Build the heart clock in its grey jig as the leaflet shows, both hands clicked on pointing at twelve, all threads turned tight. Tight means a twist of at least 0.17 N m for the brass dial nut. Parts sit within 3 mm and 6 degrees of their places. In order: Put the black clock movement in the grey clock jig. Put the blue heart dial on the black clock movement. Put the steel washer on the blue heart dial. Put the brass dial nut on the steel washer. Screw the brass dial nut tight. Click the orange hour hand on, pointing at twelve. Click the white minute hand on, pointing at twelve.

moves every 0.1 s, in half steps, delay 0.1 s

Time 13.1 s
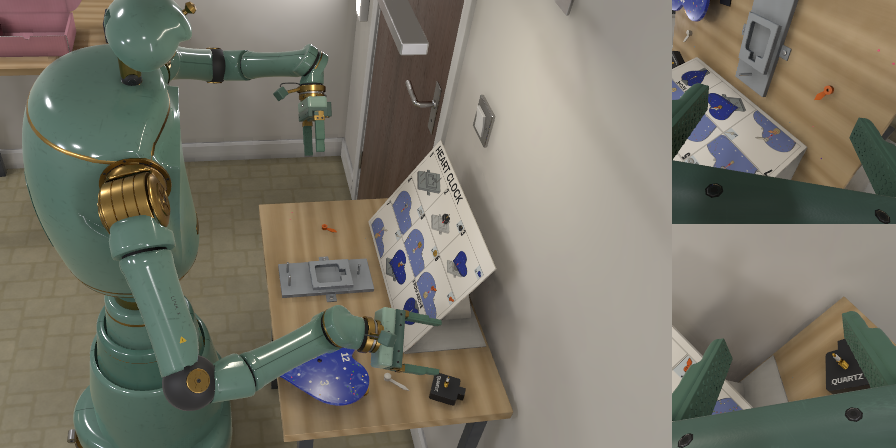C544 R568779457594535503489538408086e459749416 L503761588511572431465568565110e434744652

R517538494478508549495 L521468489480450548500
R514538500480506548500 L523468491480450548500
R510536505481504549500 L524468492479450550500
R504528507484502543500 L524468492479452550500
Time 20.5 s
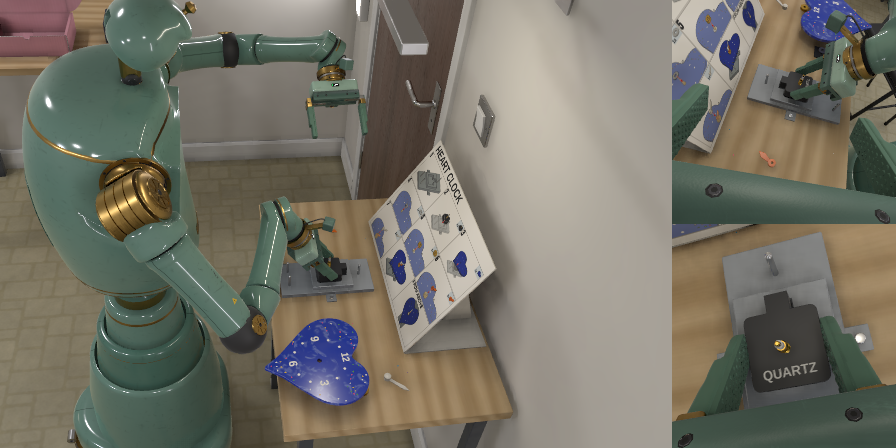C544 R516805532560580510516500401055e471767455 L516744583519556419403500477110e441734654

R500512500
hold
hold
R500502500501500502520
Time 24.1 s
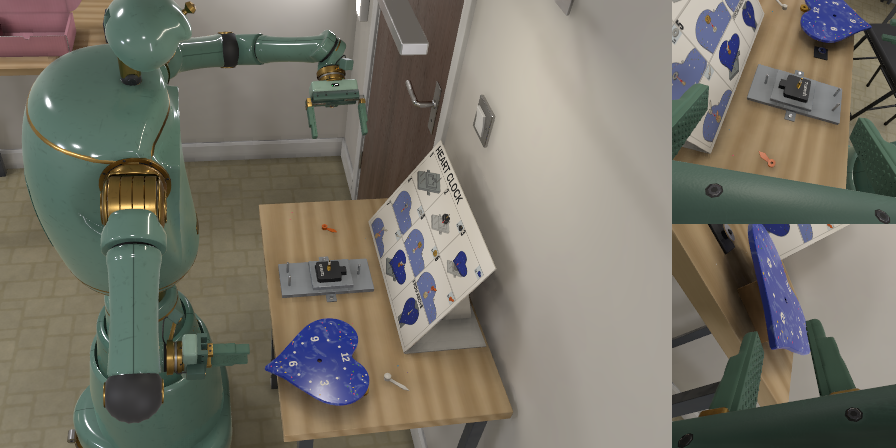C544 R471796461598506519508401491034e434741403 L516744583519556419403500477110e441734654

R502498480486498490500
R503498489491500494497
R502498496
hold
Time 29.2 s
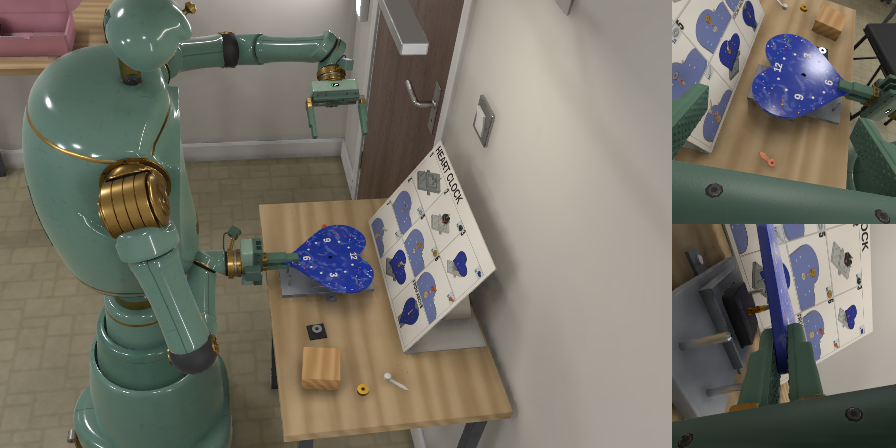C544 R495797529599500516500400501008e448778451 L516744583519556419403500477110e441734654

R499510498502500499500
hold
hold
hold
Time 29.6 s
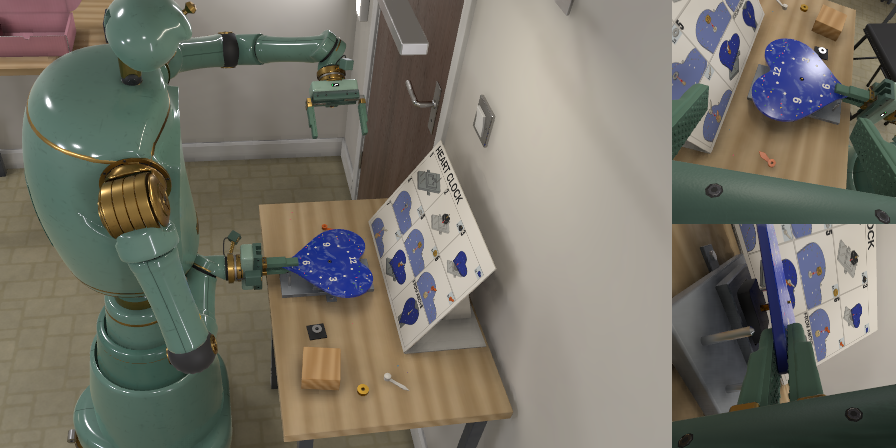C544 R495799529599500516500400500008e447779451 L516744583519556419403500477110e441734654

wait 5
R497504499
R497510499
R500514500
R500516500
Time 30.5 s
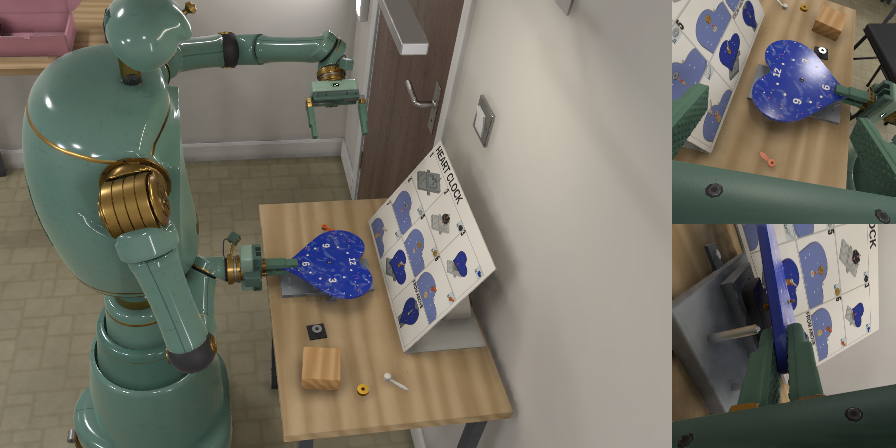C544 R495801529599500516500400500008e447779451 L516744583519556419403500477110e441734654

R500516500
R500514500
R500508500
hold
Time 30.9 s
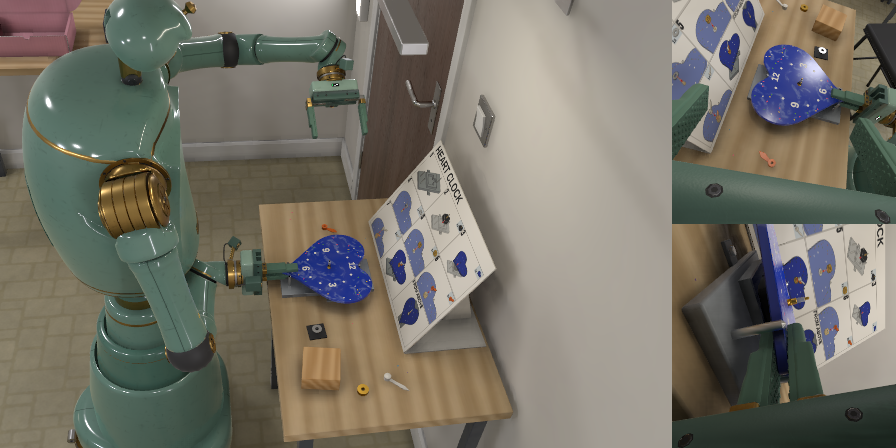C544 R495804529599500516500400500008e446779453 L516744583519556419403500477110e441734654

hold
hold
R499500498499500503510
R499500498499500503507 L499504498504504495500
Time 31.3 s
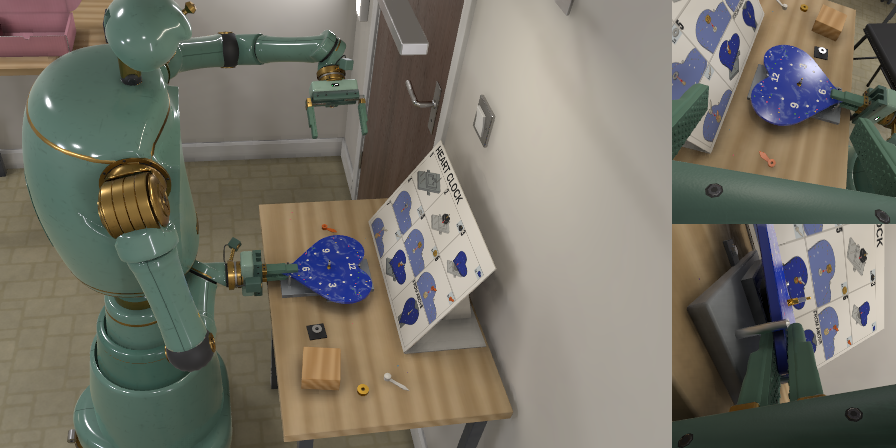C544 R495804529599500516500400500018e446779452 L516744583519556419403500477110e441734654

R496500500 L496512498509510488496
R480500498 L493524497517522475500
R464500492 L493534497526532465496
R459500483 L492538495530540460500
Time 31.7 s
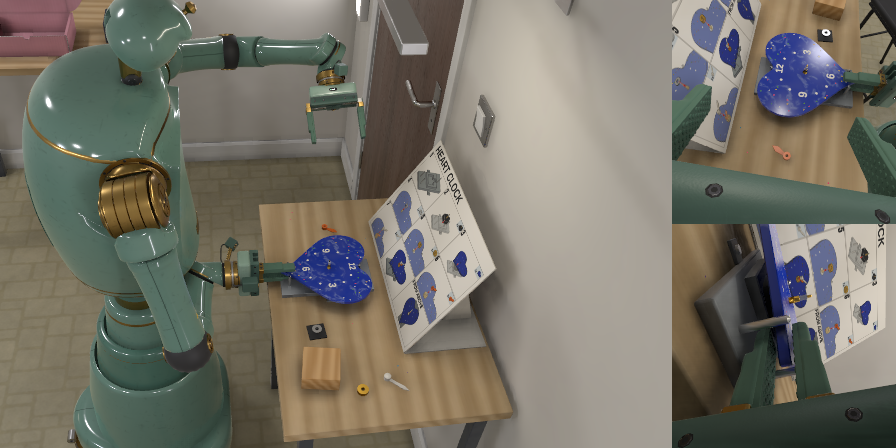C544 R491805528599501516500400500015e444780452 L515749583518562424402520493102e442735652

R464498475 L492540495530544458496
R474498469 L493542497532546457500
R488500465502500499500 L493540500533548458497
R496500474507498503500 L494538501532548461500
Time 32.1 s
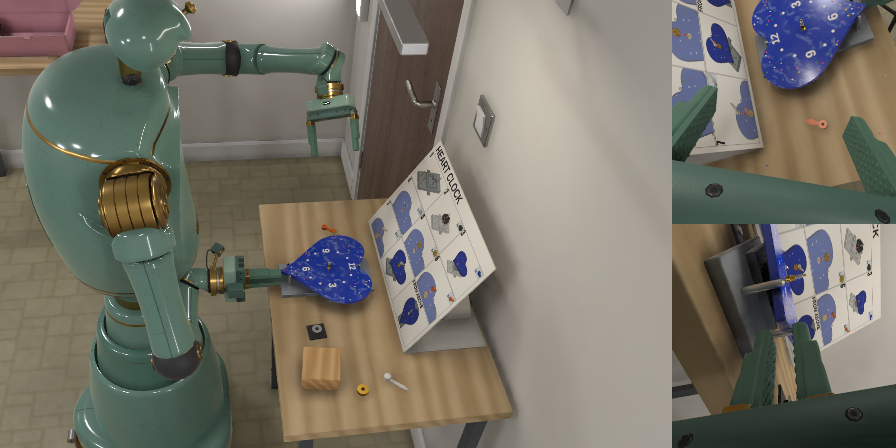C544 R485804522599500516500400500015e440779446 L514758582515574435419547534095e444738650

R501498483511494510504 L495538503531550462496
R503496479520490518500 L495536503531552462500e507520484
R506494468530488526504 L495534503532552464496
R511492460535488534500e528452428 L496532505530554465500
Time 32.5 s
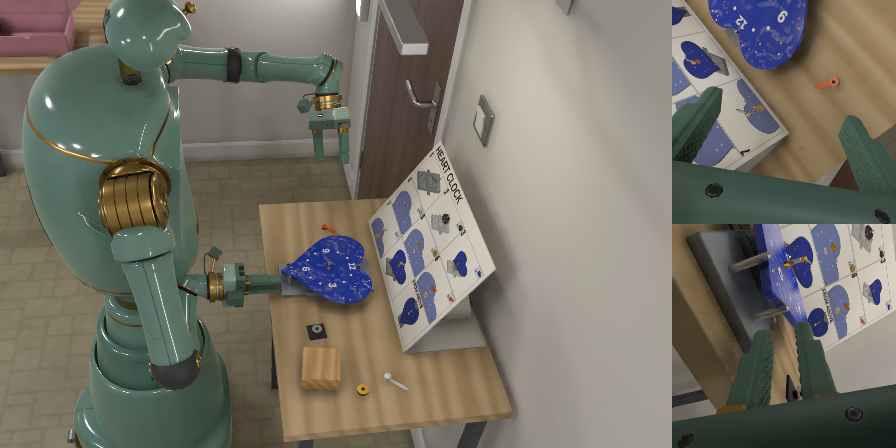C544 R486804516597511524514402485023e443774436 L513767583516584448456553572087e445742647

R519490458538490542504 L496530505531556467496
R526490458537496545500 L497530507530554469500
R532490457536504546503 L497528507530556469497
R533492458533510545500 L497524507531558471500
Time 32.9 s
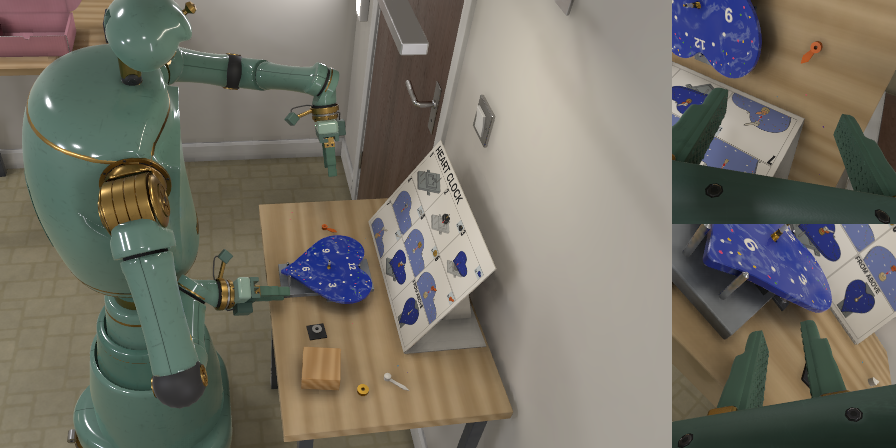C544 R491802507588534533546421459030e448760420 L512773584518590461504539592080e445745645

R531494459531516547504 L497522507531558474496e502516487
R529494463528522546500 L498522508529558475500
R527492467527526544503 L498520508530558477496
R527494471524530542500 L498518508531558478500
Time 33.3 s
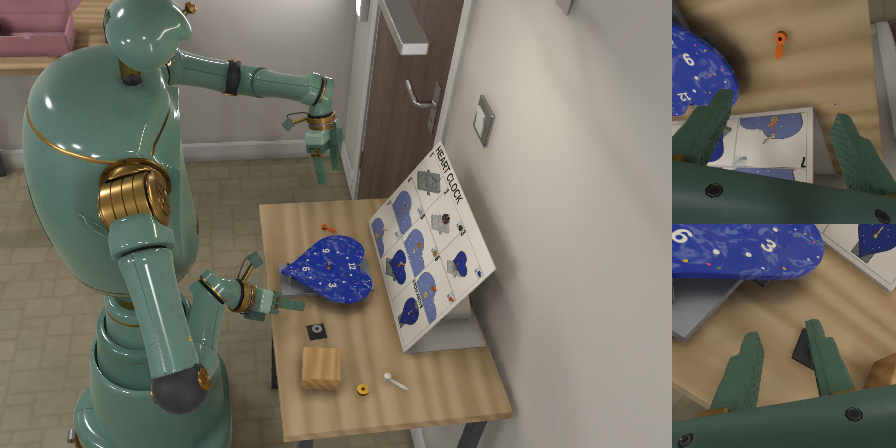C544 R498801498577556530560453435037e451750412 L512778586522594474551512585072e445748643

R525496475523534540503 L497516507531560478497
R524496478523538540500 L497516507532560480500
R523496484520540540503 L498514508532560480496
R519496488517538534500 L498512508532560483500
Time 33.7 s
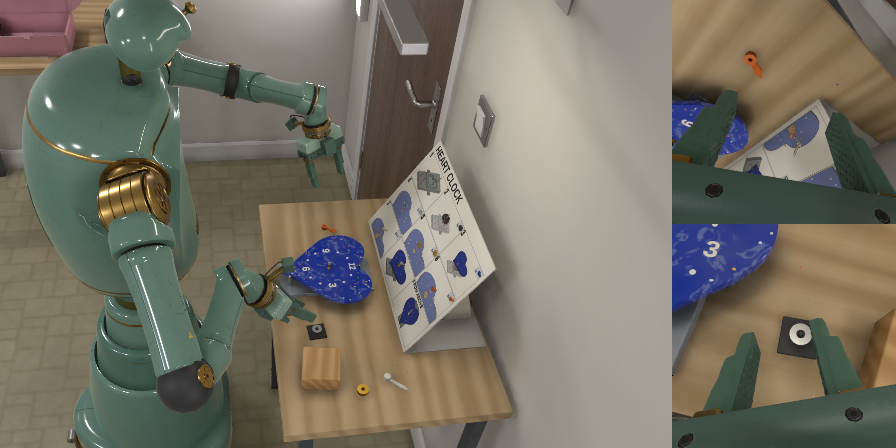C544 R503800493565573521547484413043e454747412 L512782588529595486584483552065e444750642

R515496491513536529500 L497510507533560484496e493510497
R512500493509532525500 L496508505533562484500e493510497
R508502495505524520500 L497506507532562487496e493504500
R505502497503516512500 L497506507533562489500
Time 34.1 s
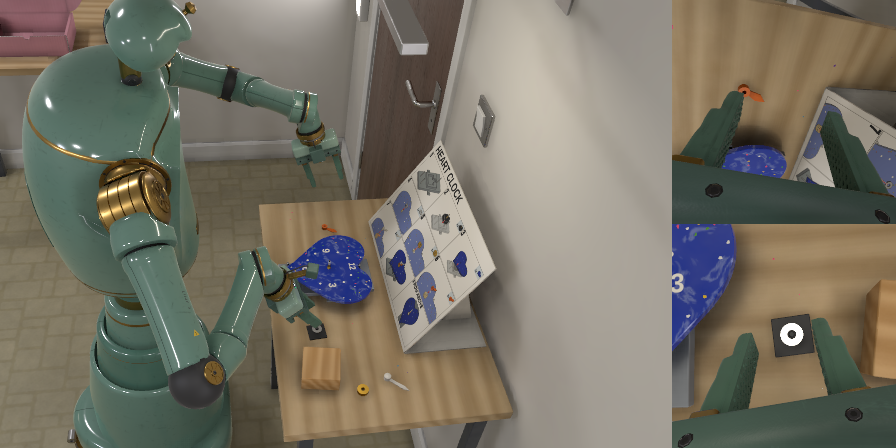C544 R506800492553583514527498404043e458748415 L511784589535593494594465502057e443751642

R504502500501510506500 L496506505535562488496
R502502499 L496504505533560489500
L496502505534560491497
R500498500500500500500 L495502503534562491500
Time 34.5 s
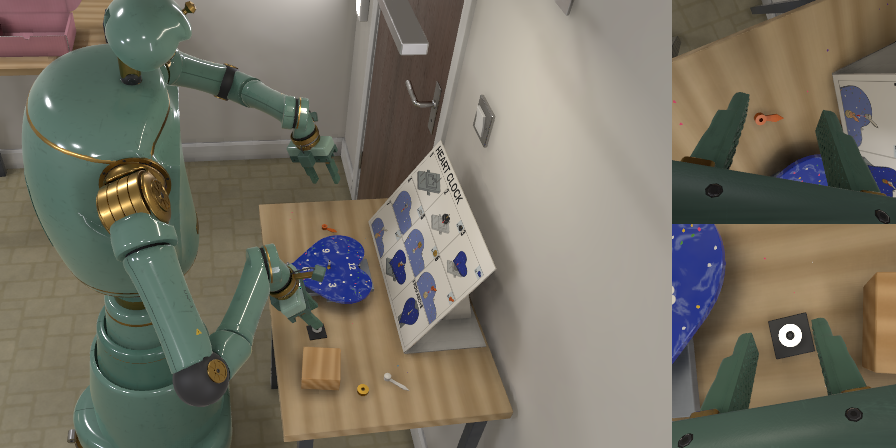C544 R507800491552585512523500403043e459749416 L511785590542591501579464450050e441750643

L497500502534562491496
L495500503535562492500
L495500503535560495497
L494498501532556494500
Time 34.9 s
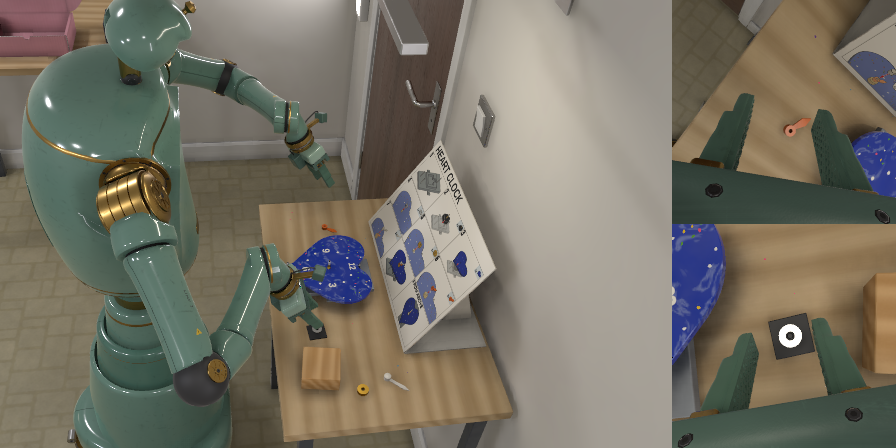C544 R507800491552585512522500403043e459749416 L510786591549587503543479412043e440748646

L496498500529550494500
R497500499 L496500500526542496500
L496500500520534497497
L497498499512522497500
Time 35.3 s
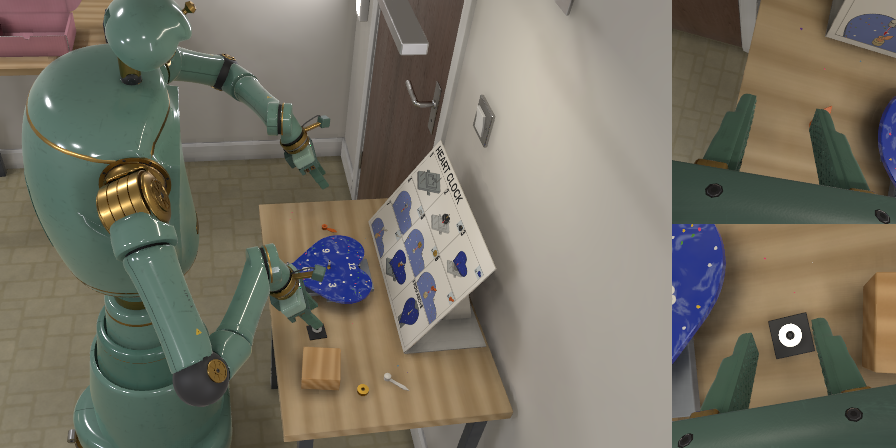C544 R507800491552585512523500403043e459749416 L509786591553585503511496401040e438746648

L498498501508512497500
hold
L499500498500502500500
hold
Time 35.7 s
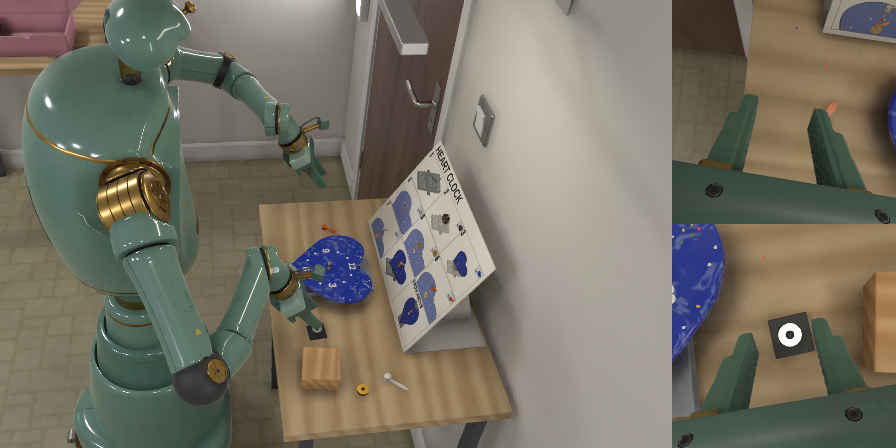C544 R507800491552585512523500403043e459749416 L509785591555584503505500400040e438746649

hold
R504512500500500500492
R510524501500500500485
R510532501 L500498500
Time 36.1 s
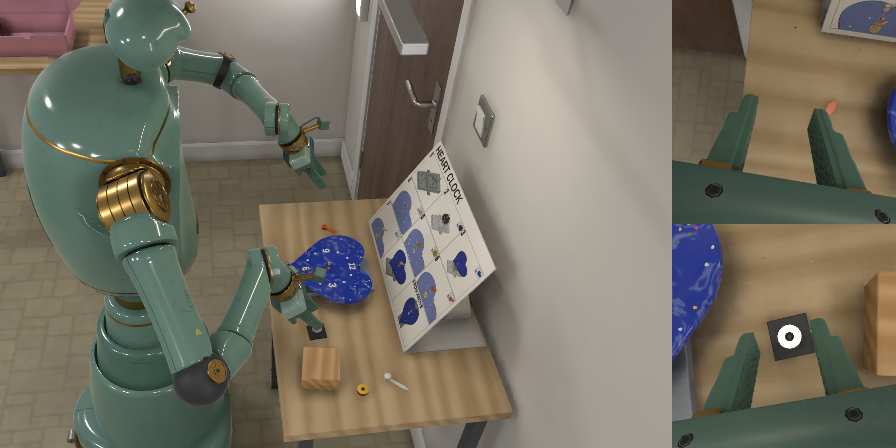C544 R508803491552585512523500403028e459749416 L509786591554584503505500400040e438746649

R508536502
R506530501
R504522500
R502512499
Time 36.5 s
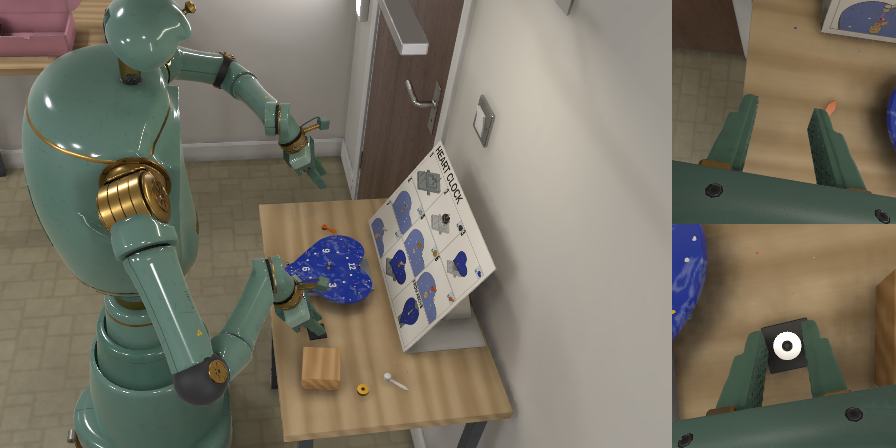C544 R510810492552585512523500403028e458752418 L509785591554584503505500400040e438746649

hold
hold
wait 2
R500498500500502500492
hold
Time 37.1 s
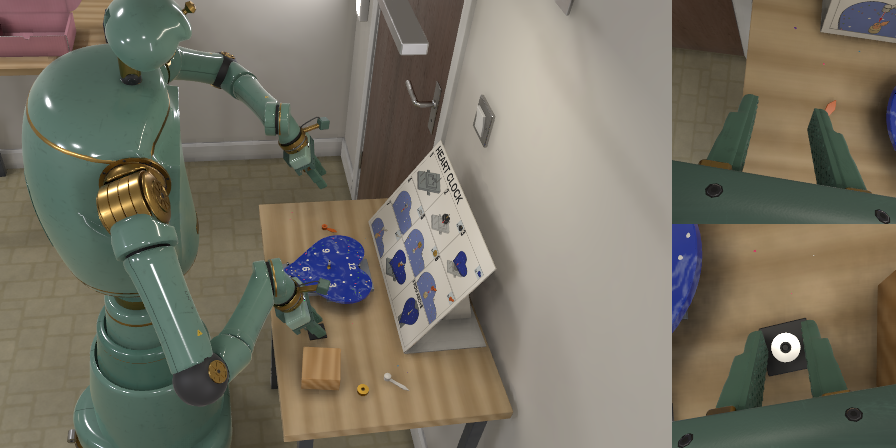C544 R510810492552585511522500402021e458752418 L509785591554584503505500400040e438746649

hold
hold
R499488506500498500500
R498470513500496500500
R501452532500492500500
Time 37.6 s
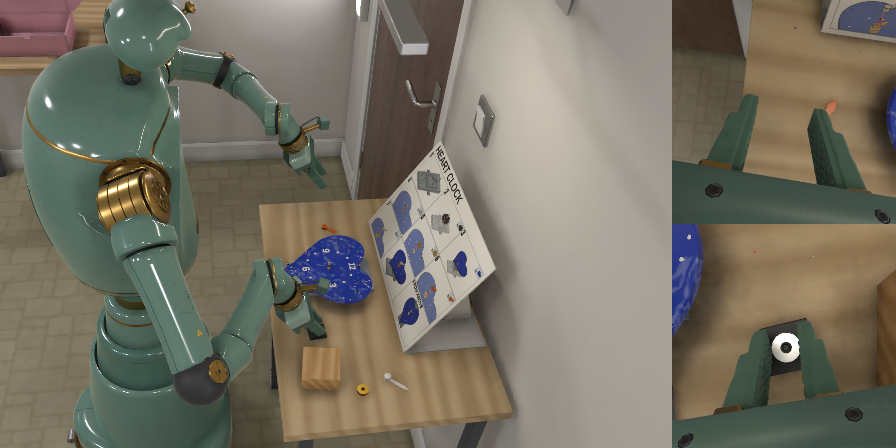C544 R510808492552585512523500403022e459752418 L509785591554584503505500400040e438746649

R504442556498488501500
R504444578498484501500
R503456592500482500500
R498470595500482500500
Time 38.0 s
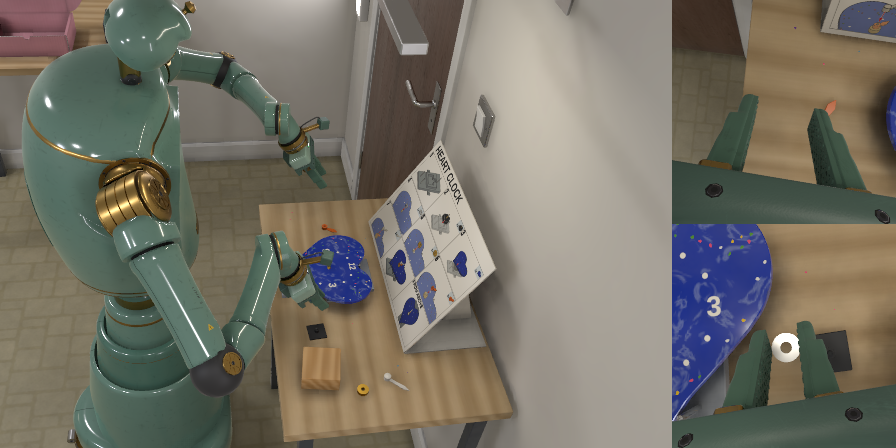C544 R511797506550585517533499405022e468755429 L509785591554584503506500400040e438746649

R493480596500482500500
R493490584502484499500
R496496561502488499500
R494498536
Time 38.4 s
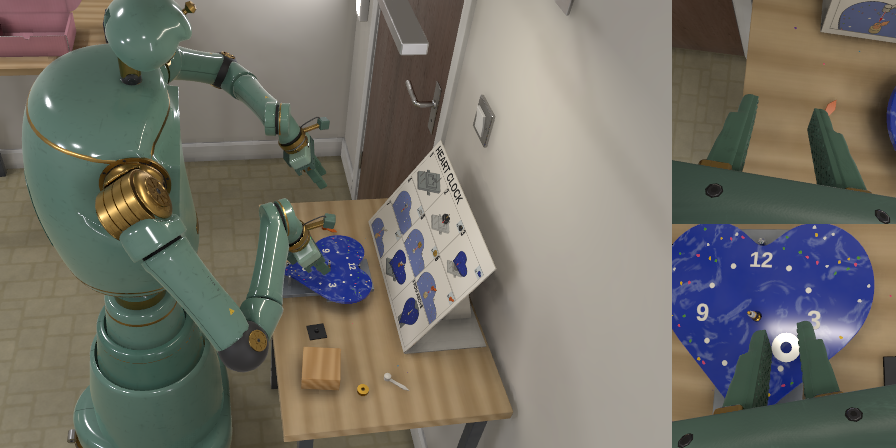C544 R510793526547585523544500410022e475760444 L509785591554584503506500400040e438746649

R498498515500498500500
hold
hold
hold
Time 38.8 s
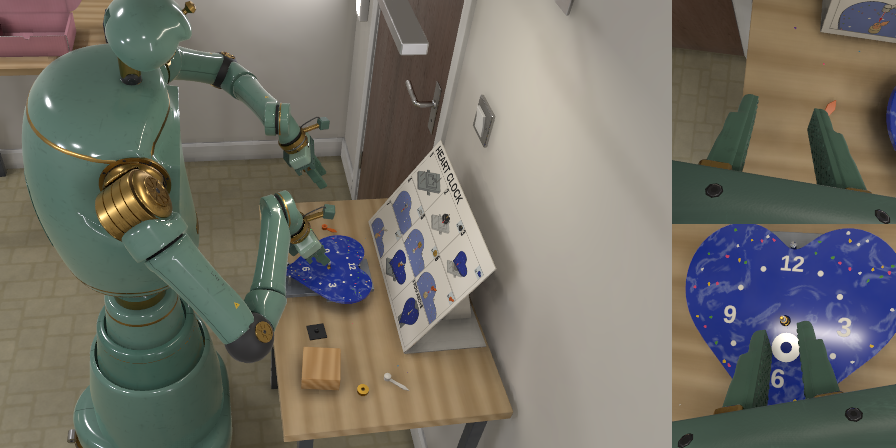C544 R510793529547585524546499411022e475760446 L509785591554584503505500400040e438746649

hold
hold
R509502506
R519506512
R523508514
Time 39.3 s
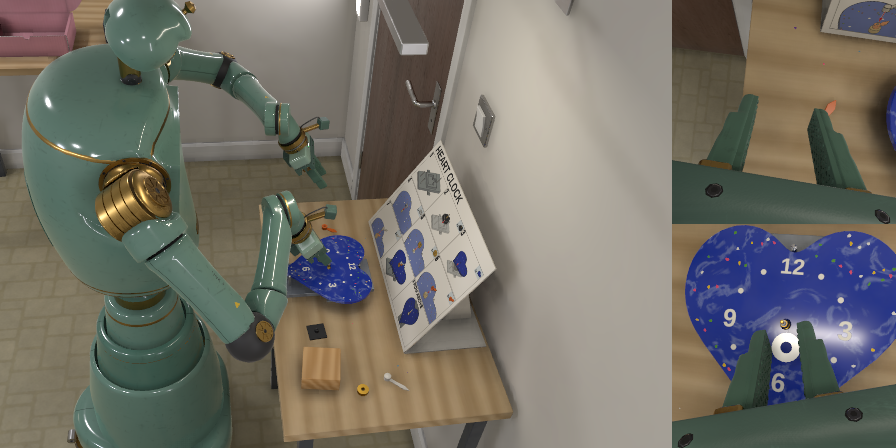C544 R512794530547585524546499411022e476760447 L509785591554584503505500400040e438746649

R522508512
R514510508
R506514501
R500510500
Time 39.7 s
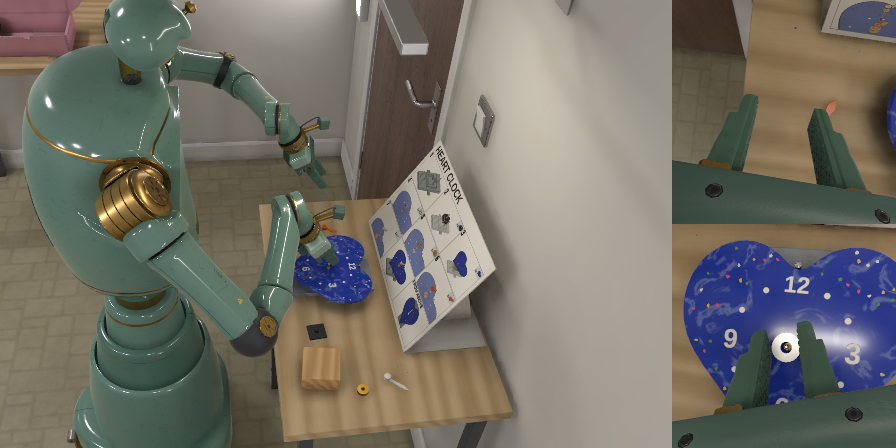C544 R515797532547585524546499411022e477760449 L509785591554584503505500400040e438746649

hold
hold
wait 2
R500510500
R500520500
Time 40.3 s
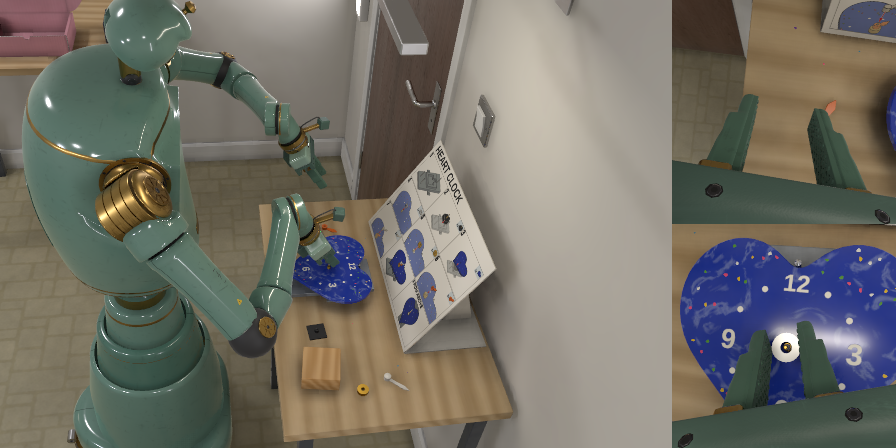C544 R515798532547585524546499411022e476760449 L509785591554584503505500400040e438746649

R498522501
R498520501
R499512498
R499504498
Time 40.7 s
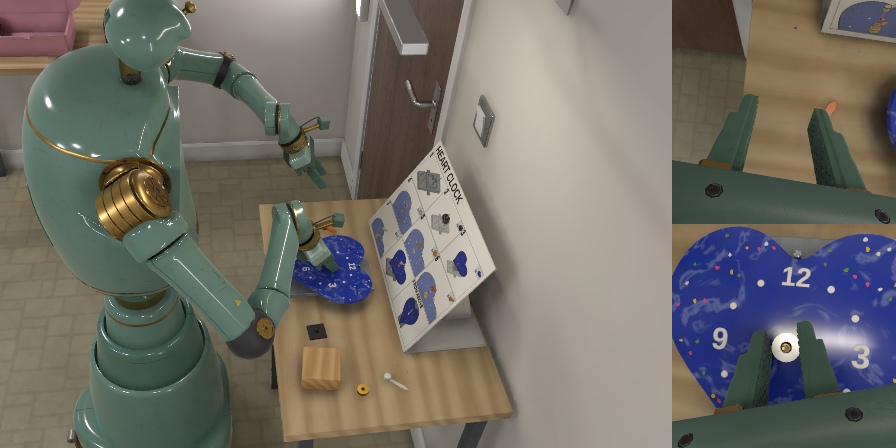C544 R515802532547585524546499411022e475761449 L509785591554584503505500400040e438746649

hold
hold
R500500500500500500509
hold
hold
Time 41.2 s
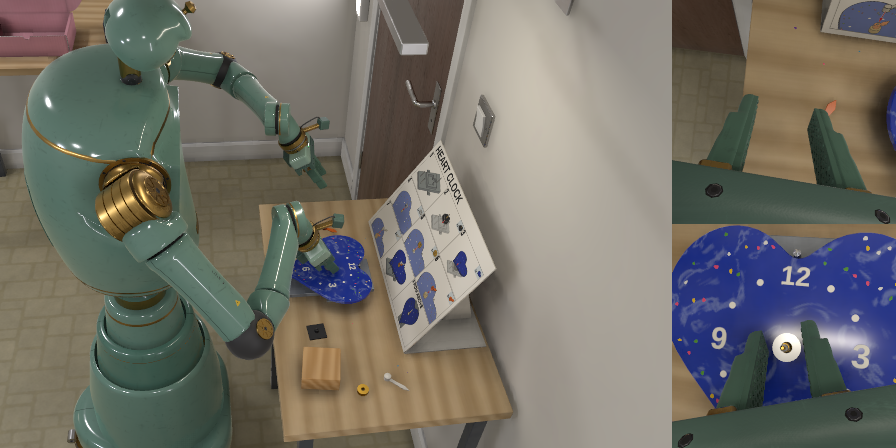C544 R515802532547585524546500411030e475761449 L509785591554584503505500400040e438746649

hold
R493492497
R483474492
R485462472497500502500
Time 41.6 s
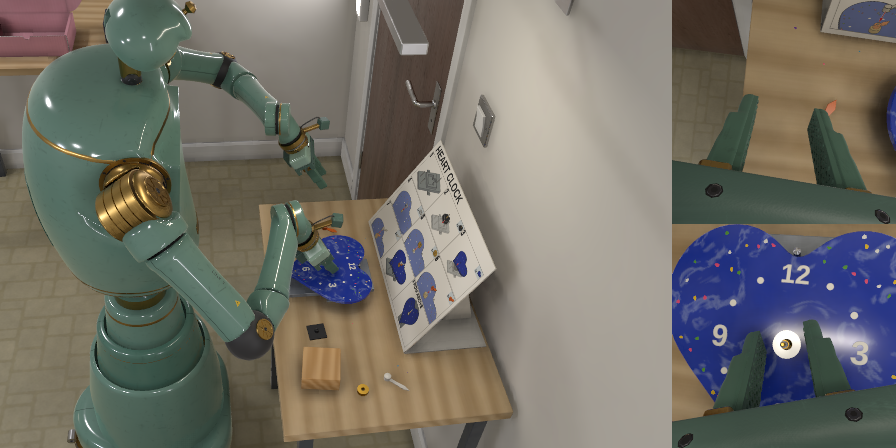C544 R514800531547585524546500411031e475761448 L509785591554584503505500400040e438746649

R497464443494500509503
R512472420492500514505
R523482408492498517500
R526490406490498518500
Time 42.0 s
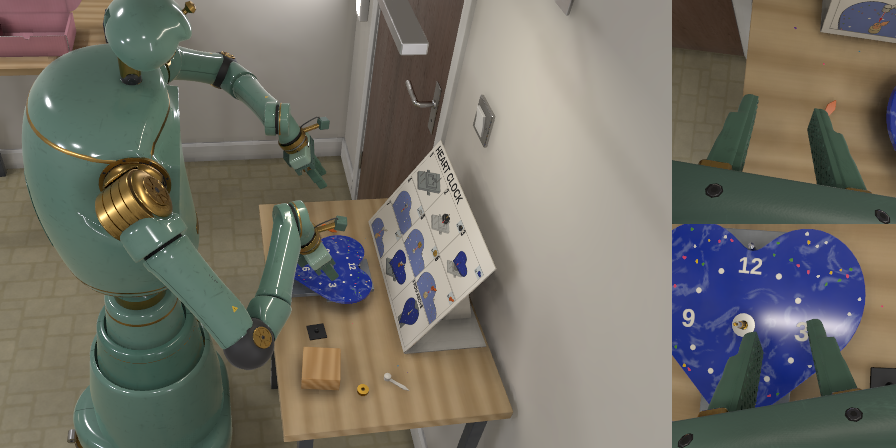C544 R515794515539590519546499411036e476753435 L509785591554584503505500400040e438746649

R528494405490498518500
R530500404490498518504
R530506404490498518500
R528510405490500518500
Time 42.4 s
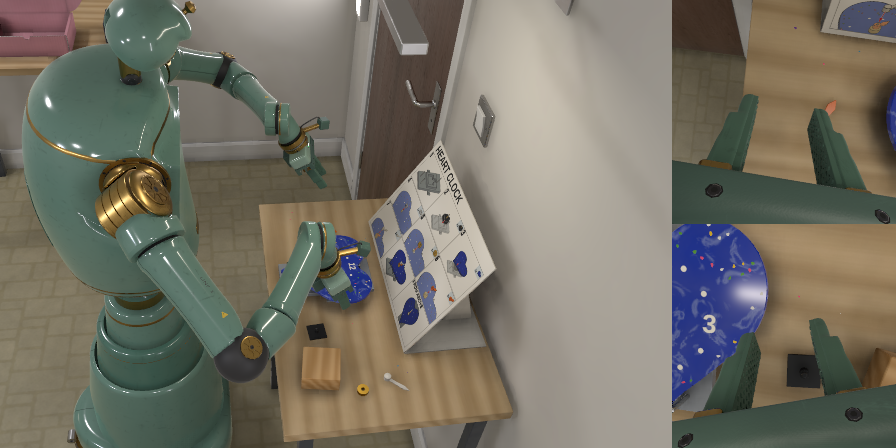C544 R522794494526596513548499412040e473743423 L509785591554584503505500400040e438746649

R526514406490500518500
R528518405490498518504
R528520405490498518500
R527522408490498518500
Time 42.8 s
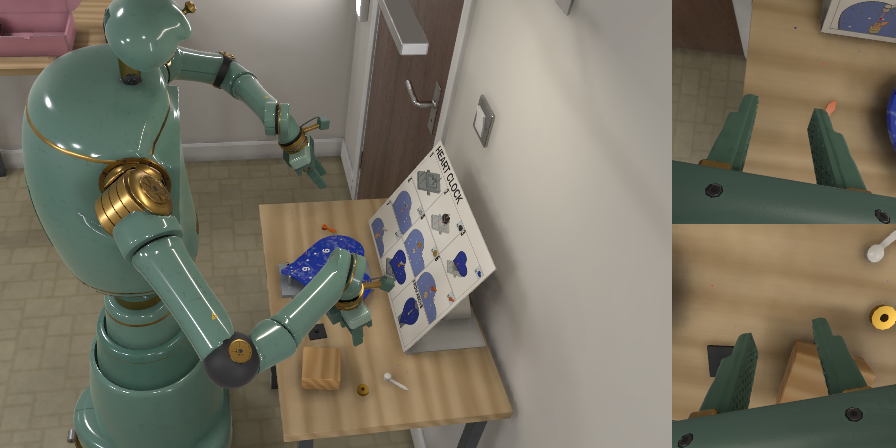C544 R528798473512599506549500413044e471738417 L509785591554584503505500400040e438746649

R524522414491498515500
R521520428491500512500
R516514446495500510500
R508508467497500507500
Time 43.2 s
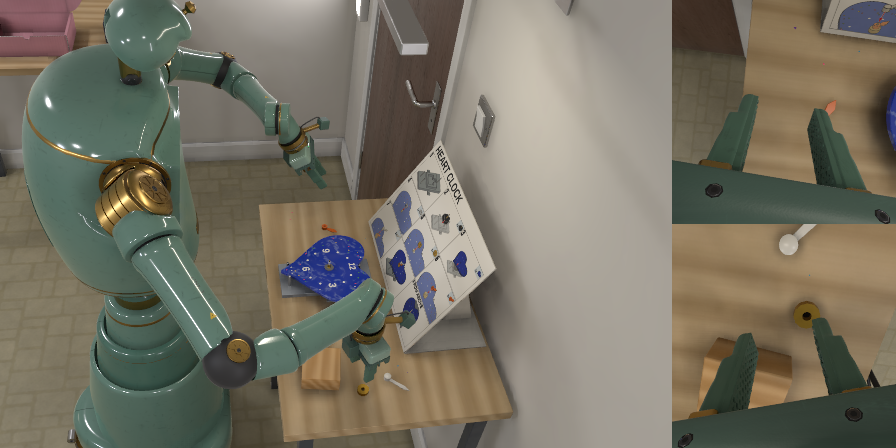C544 R532803456501600501550501413044e472736417 L509785591554584503505500400040e438746649

R504502488
hold
hold
R498500501
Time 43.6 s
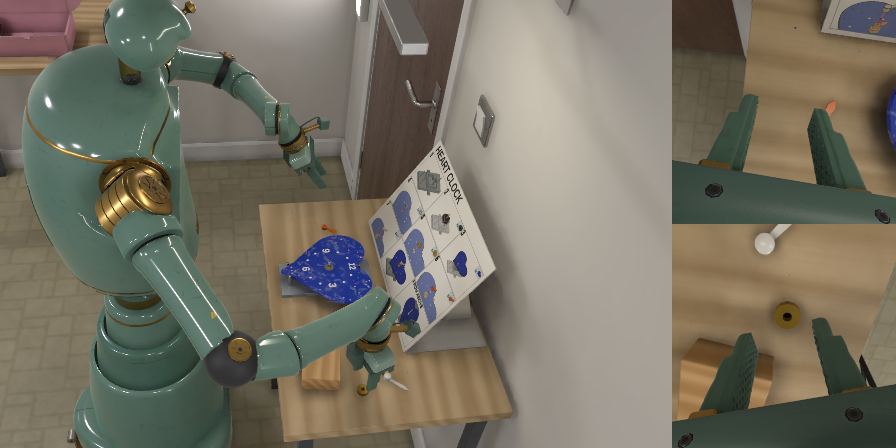C544 R533803455500600500550500413044e472737417 L509785591554584503505500400040e438746649

hold
hold
R501514497500496500493
R501530497500494500489
R501536497499496498500
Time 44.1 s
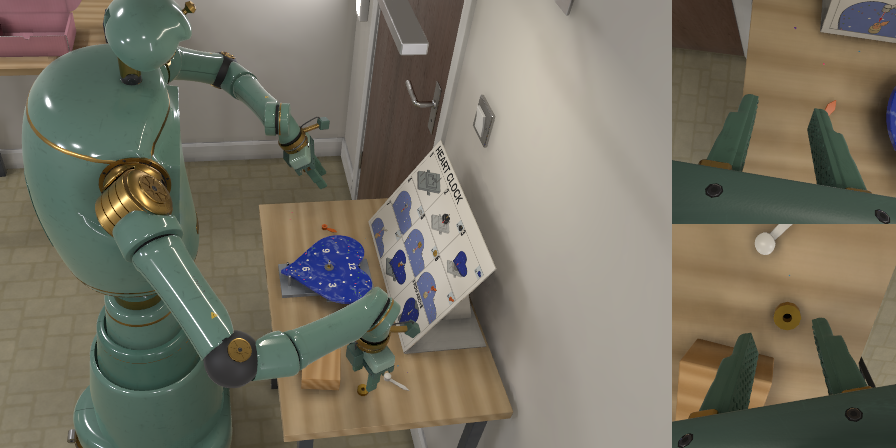C544 R533805455500600500551500414033e472738418 L509785591554584503505500400040e438746649

R500536496499496498500
R499530498
R500522500
R500510500
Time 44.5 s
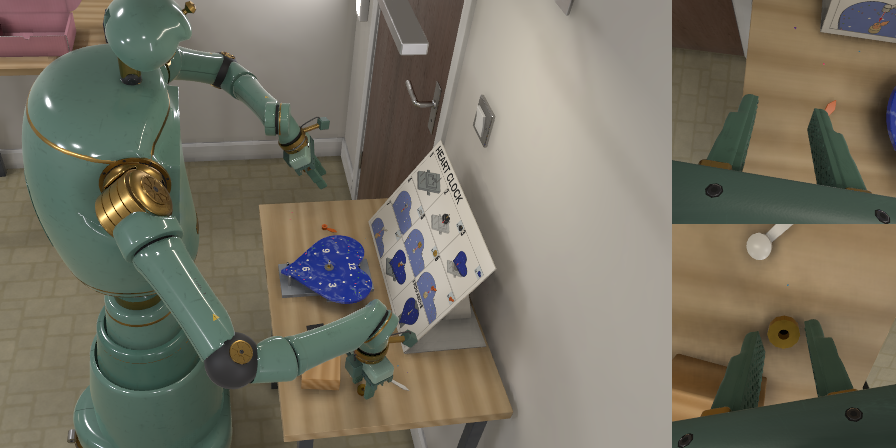C544 R533813454500600500553500415033e471741420 L509785591554584503505500400040e438746649

R500502500
hold
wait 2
R500500500500500500485
hold
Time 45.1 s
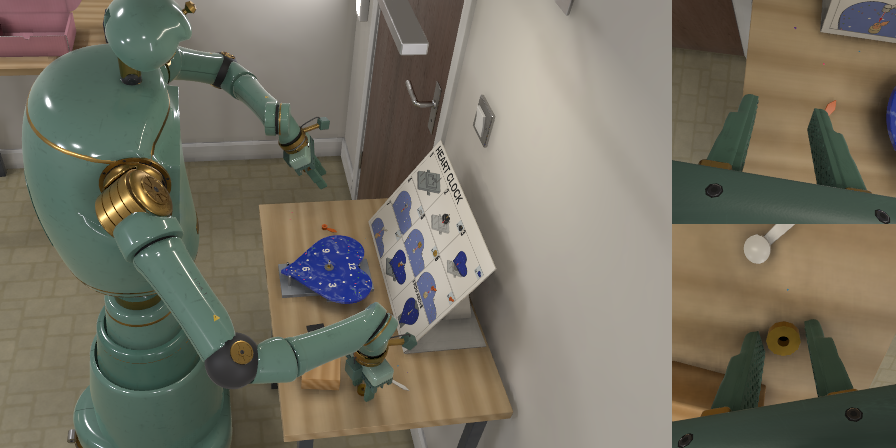C544 R533814454500600500553500415033e471741420 L509785591554584503505500400040e438746649

hold
R498498501
R497488507500498500500
R497470518500494500494
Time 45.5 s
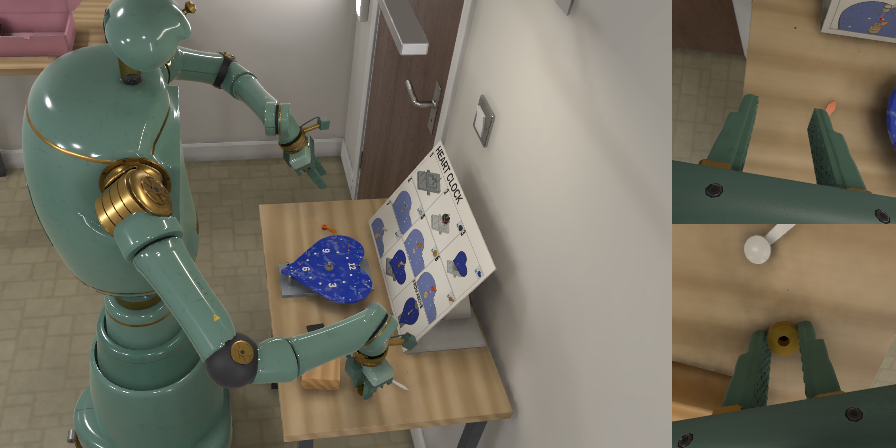C544 R533813455500600500554500416023e472741420 L509785591554584503505500400040e438746649

R499458543500484500500
R500456573500472500500
R499458593500464500500
R496460599498462501500
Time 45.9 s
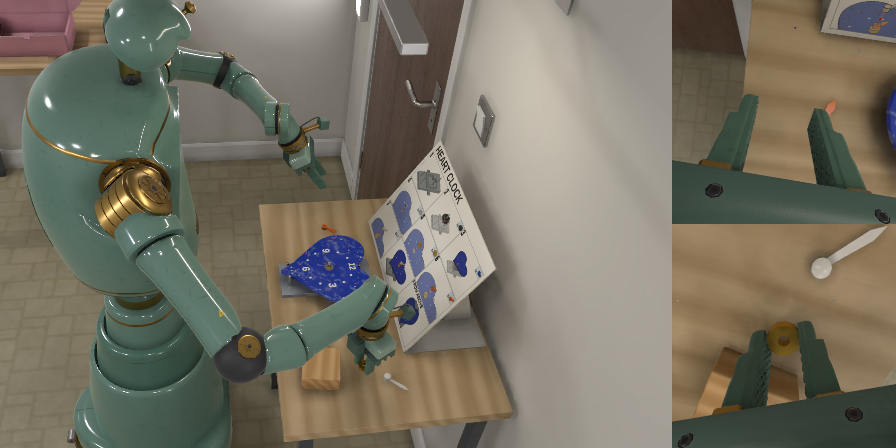C544 R533804469501600500569500428022e477740424 L509785591554584503506500400040e438746649

R490462602500462500500
R483468602500462500500
R474474603500462500500
R469480602500462500500
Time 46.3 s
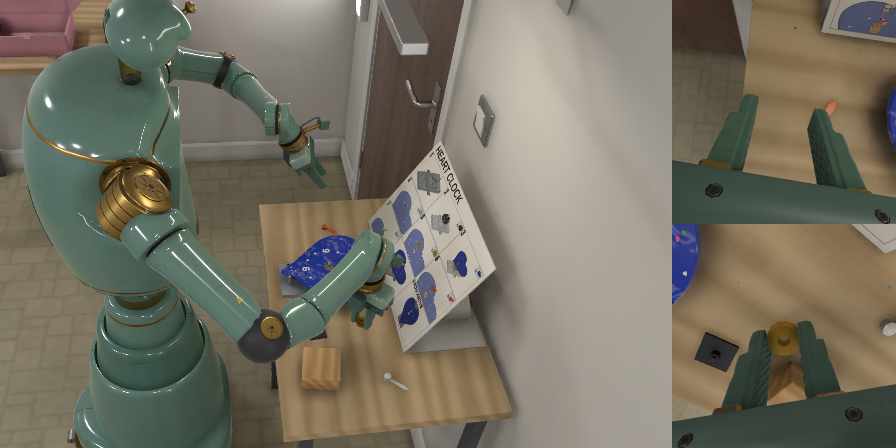C544 R530797492501600500587499451022e485741436 L509785591554584503505500400040e438746649

R462484601501460502500
R456488600501460502500
R453492595500464500500
R451494592500464500500e514516564
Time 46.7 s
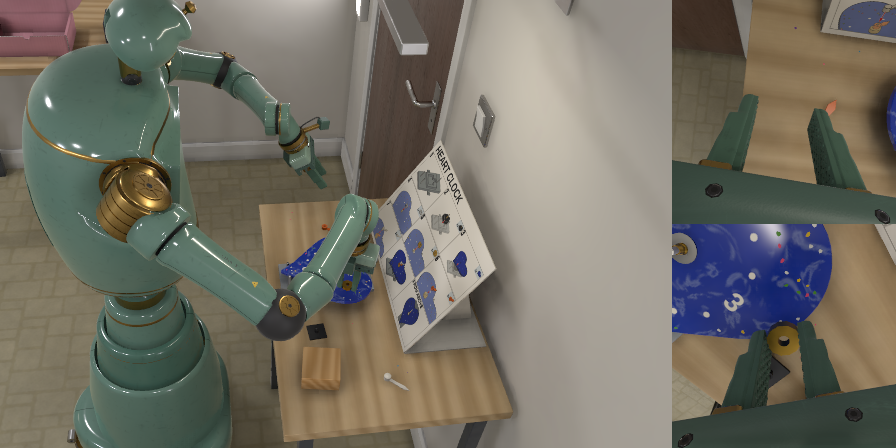C544 R521794514500600500598500479022e490742449 L509785591554584503506500400040e438746649

R457494578502468499500
R466498559502478499500
R479498534500486500500
R490500514
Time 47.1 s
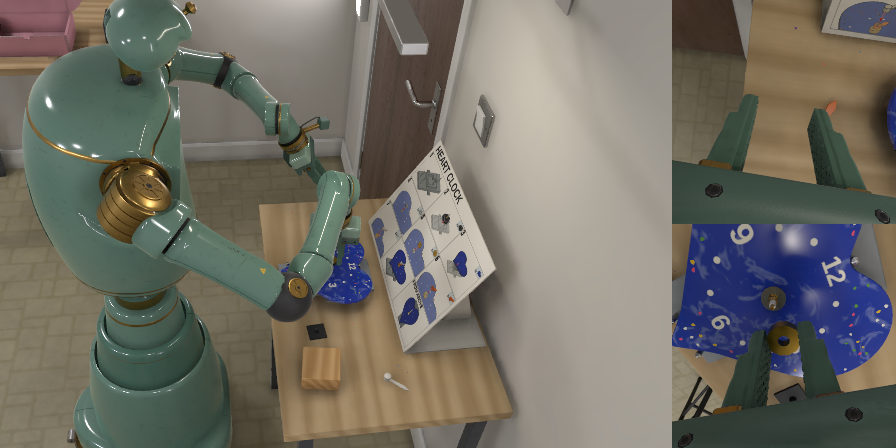C544 R514794528501600500600499498022e492745459 L509785591554584503505500400040e438746649

hold
hold
hold
hold
R501506509
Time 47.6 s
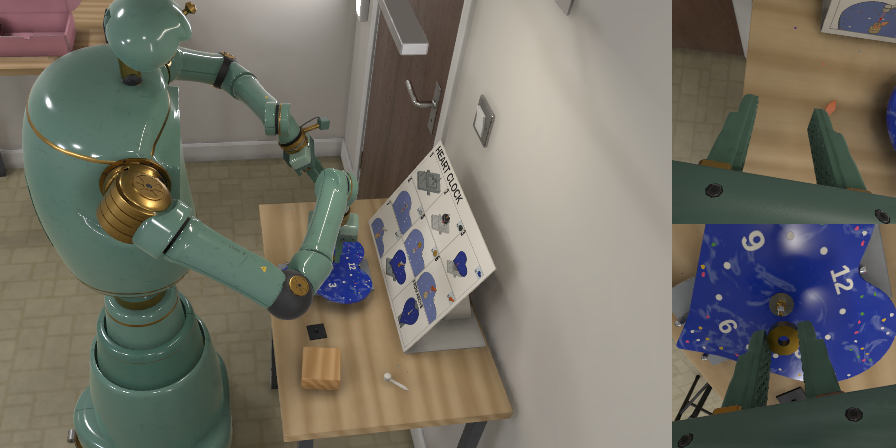C544 R514794528500600500600500498022e492745460 L509785591554584503505500400040e438746649

R501512516
R500516514
R500518507
R498520501
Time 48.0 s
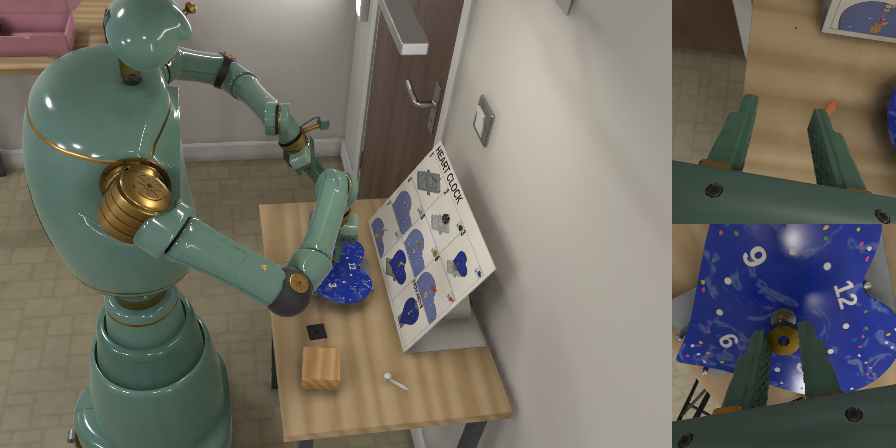C544 R514797531500600500600500498022e491747463 L509785591554584503505500400040e438746649

R500520500
R500518500
R500516500
R499510498
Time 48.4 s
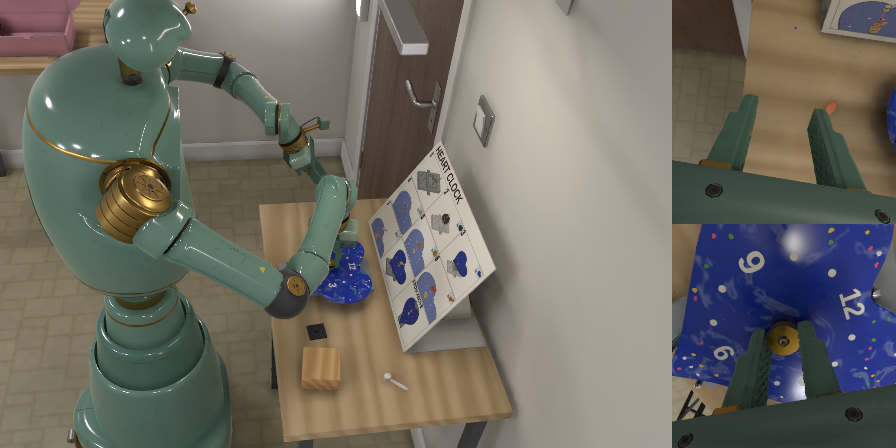C544 R514802531500600500600500498022e490749463 L509785591554584503505500400040e438746649

hold
hold
R500500500499548498500
R500500500500596500500
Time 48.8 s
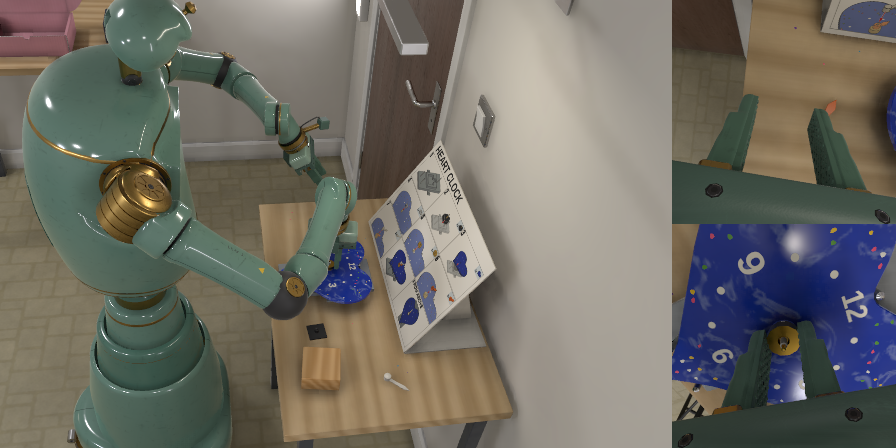C544 R514802531500600500598499483022e490749463 L509785591554584503505500400040e438746649

R500500500500610500500
R500500500500610500500e500498500
R500500500500610500500
R500500500499612498500
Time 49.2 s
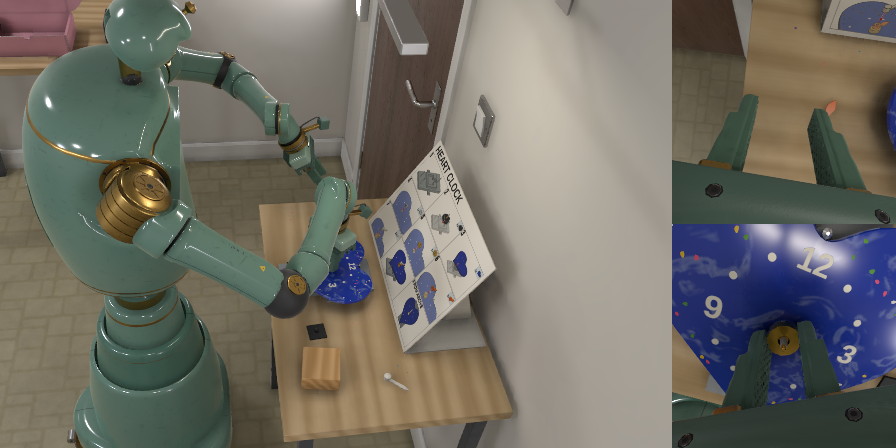C544 R514802531500600500552500415022e490748463 L509785591554584503505500400040e438746649

R500500500500612500500
R500500500500610500500
R500500500499612498500e501498502
R500500500500610500500
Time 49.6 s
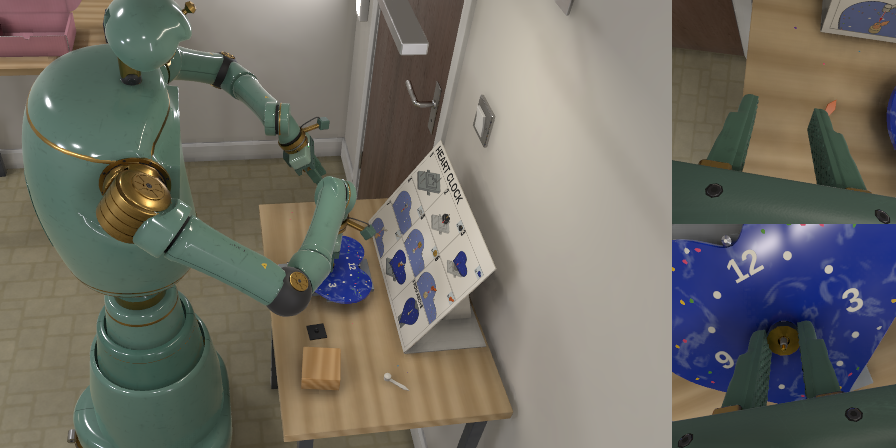C544 R514802531501600499469499405022e491746463 L509785591554584503505500400040e438746649

R500500500500612500500
R500500500500612500500
R500500500500612500500
R500502500500612500500
